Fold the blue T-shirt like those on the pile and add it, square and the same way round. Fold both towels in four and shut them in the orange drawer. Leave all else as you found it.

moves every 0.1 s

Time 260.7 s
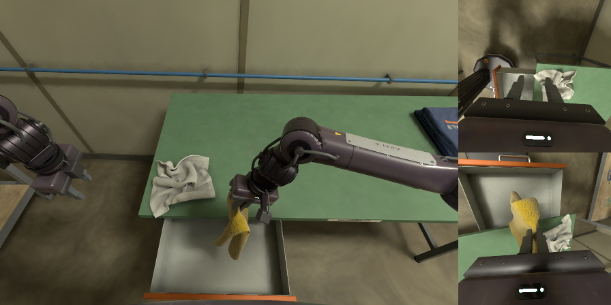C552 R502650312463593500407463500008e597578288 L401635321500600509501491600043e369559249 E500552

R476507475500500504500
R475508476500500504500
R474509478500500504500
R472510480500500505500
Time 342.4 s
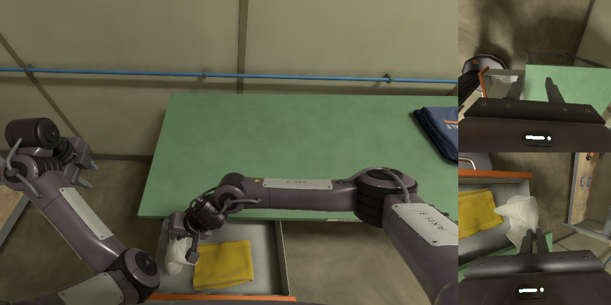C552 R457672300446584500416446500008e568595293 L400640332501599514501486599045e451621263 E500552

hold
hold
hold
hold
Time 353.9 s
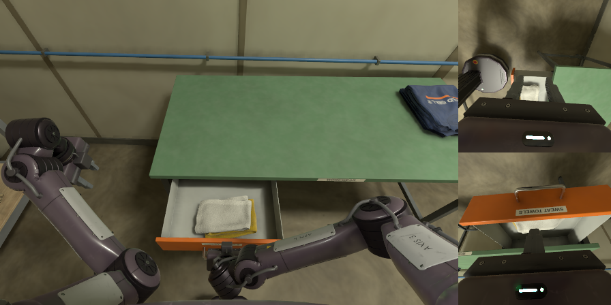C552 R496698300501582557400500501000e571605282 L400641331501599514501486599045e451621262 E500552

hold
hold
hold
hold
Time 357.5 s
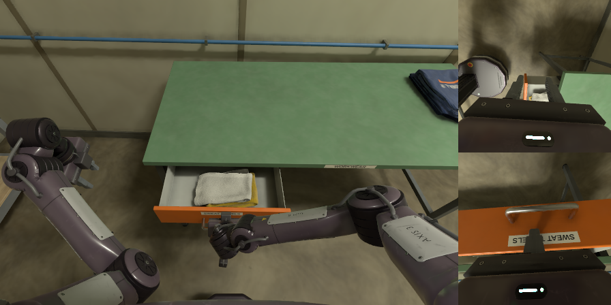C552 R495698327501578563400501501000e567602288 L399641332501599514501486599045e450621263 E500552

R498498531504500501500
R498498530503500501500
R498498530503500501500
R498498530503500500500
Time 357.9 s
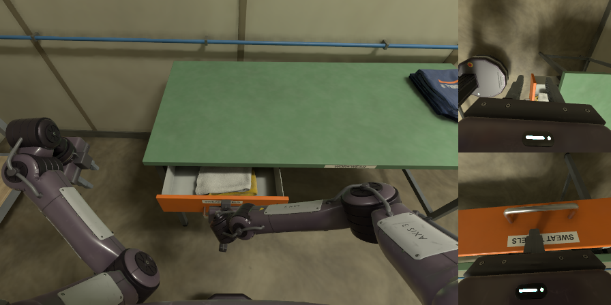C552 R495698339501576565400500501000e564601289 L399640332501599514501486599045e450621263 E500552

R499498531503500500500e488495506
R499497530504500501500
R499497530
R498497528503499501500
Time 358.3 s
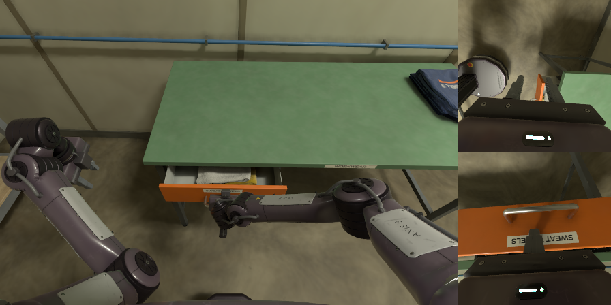C552 R495698350501574568400501501000e560600291 L400640332501599514501486599045e451621263 E500552

R498497525503499501500
R499497522503500501500
R499497520
R498497517502500500500
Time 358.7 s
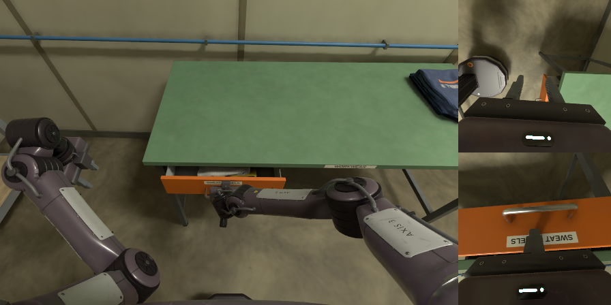C552 R495699359501572569400500501000e557600291 L400640332501599514501486599045e451621263 E500552

R498497514
R498497511502500501500
R499497510
hold
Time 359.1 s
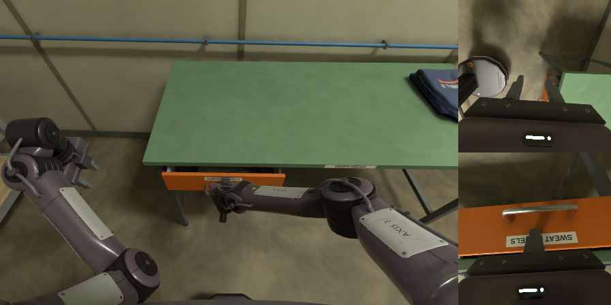C552 R495698362501572570400500501000e554600291 L400640332501599514501486599045e451621263 E500552

hold
hold
R499497505
R499497507
R499497509502499501500
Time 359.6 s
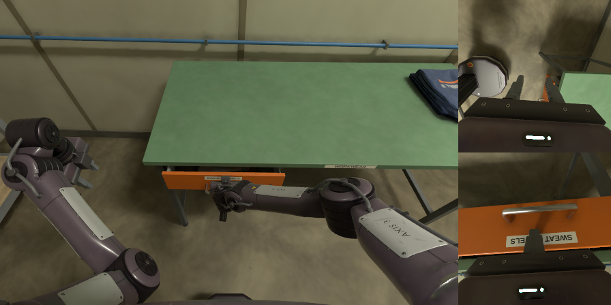C552 R495698363501572570400500501000e554600291 L400640332501599514501486599045e451621263 E500552

R499497509e492497502
R498497509
R498496509
R498496509
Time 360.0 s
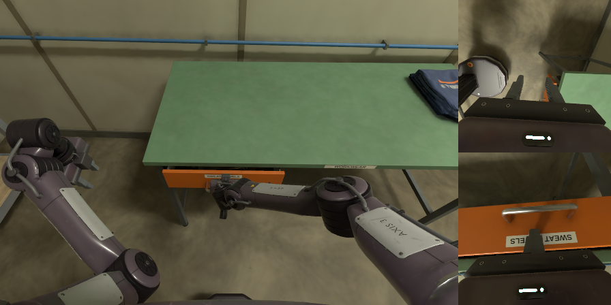C552 R495699366500571570400500500000e552600291 L400641332501599514501486599045e451621263 E500552

R499496509
R498496509
R498496509
R498496509
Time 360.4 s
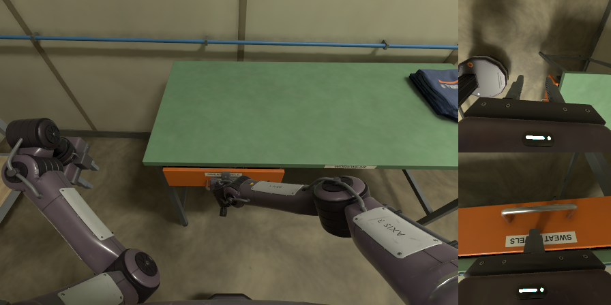C552 R495699368500571570400500500000e551600291 L399641332501599514501486599045e451621263 E500552

R499496509
R499496509
R499496509
R498496509
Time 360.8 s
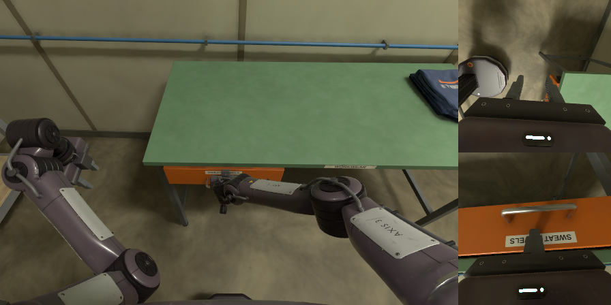C552 R495699370500571570400500500000e549600291 L400641332501599514501486599045e451621263 E500552

R498496509
R498496509
R499496509502500501500
R499496509
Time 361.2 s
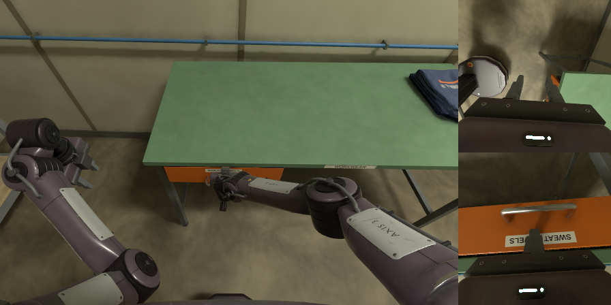C552 R495699373500571570400500501000e547600291 L400641332501599514501486599045e451621263 E500552

R499496509
R499496507502499500500
R499496510
R499495512
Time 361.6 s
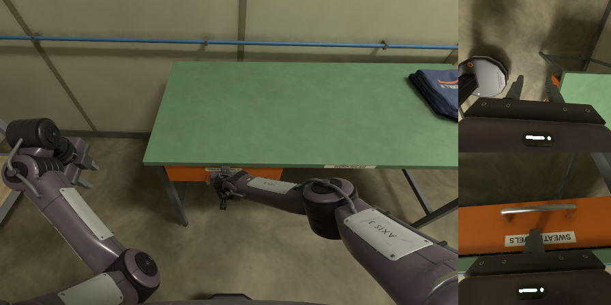C552 R494699374500571570400501500000e545600291 L399641332501599514501486599045e451621264 E500552

R501500500500500500500
hold
hold
R501499500
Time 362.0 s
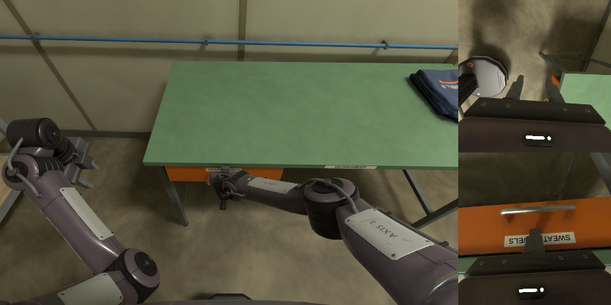C552 R495699373501571570400501500000e546600290 L400641332501599514501486599045e451621263 E500552

hold
hold
R501497495
R501495488500500501510
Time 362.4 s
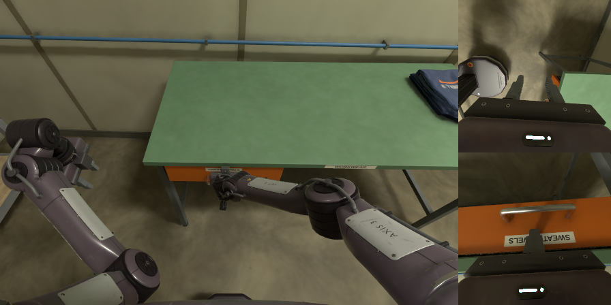C552 R495698373501571570400501500000e547600290 L400641332501599514501486599045e451621263 E500552

R502493479499500501507
R504490474498501500513
R506485469497501500500e528493504
R509481466495500501521e533491504
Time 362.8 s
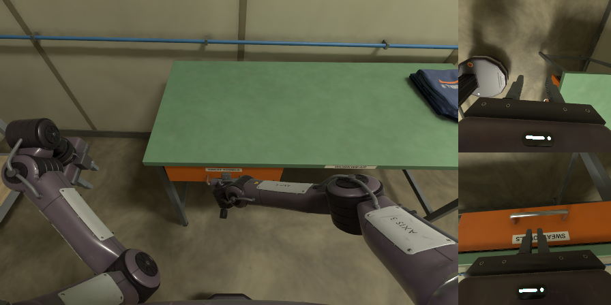C552 R496694362501573568400500501010e559598292 L400641332501599514501486599045e451621262 E500552

R514479466493500501500e537492500
R518477468493500500536
R521476471493500500500
R523476473492500500521
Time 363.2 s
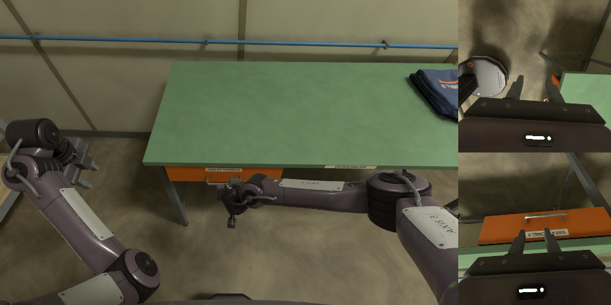C552 R503684348500580560400499500040e576595290 L400641332501599514501486599045e451621263 E500552

R525476475492500500500
R527477477492500500509e528497487
R529477478492501500500e526496488
R529478479493501499506e523497487
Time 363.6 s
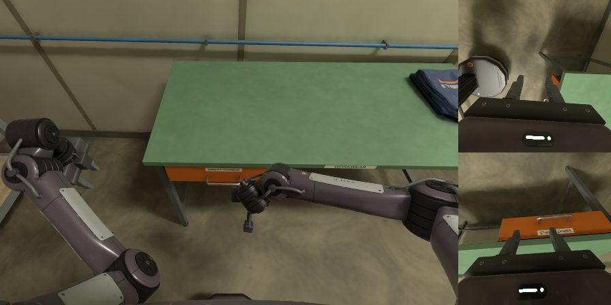C552 R514673338499586551400499501061e590593284 L400641332501599514501486599045e451621263 E500552

R527482483494500499500e520495489
R523485487495500500503
R517489491496500500500
R512493493497500500500
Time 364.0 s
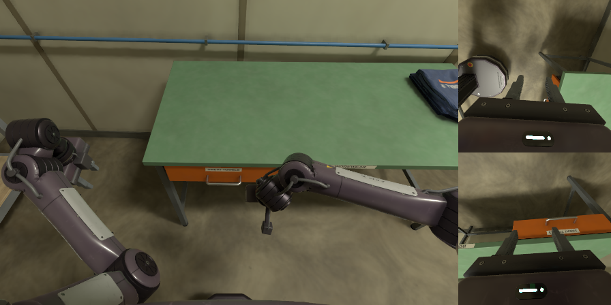C552 R524667332499590544400499500070e597591280 L399641332501599514501486599045e451621263 E500552

R507496496
hold
hold
hold
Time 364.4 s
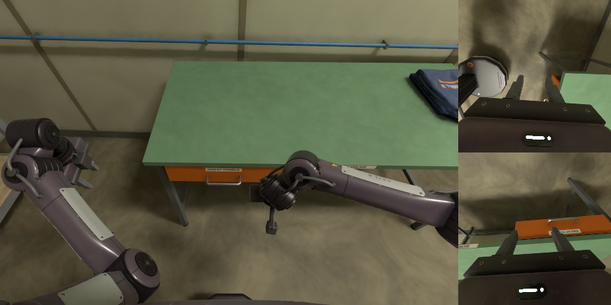C552 R525666331499590543400499500070e599590279 L399641332501599514501486599045e451621263 E500552

hold
hold
hold
hold
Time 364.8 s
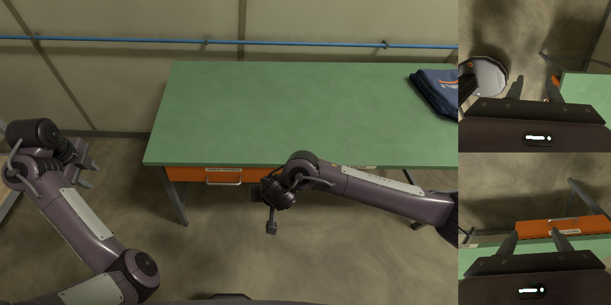C552 R526666331500590543400499501070e599590279 L399641332501599514501486599045e451621263 E500552

hold
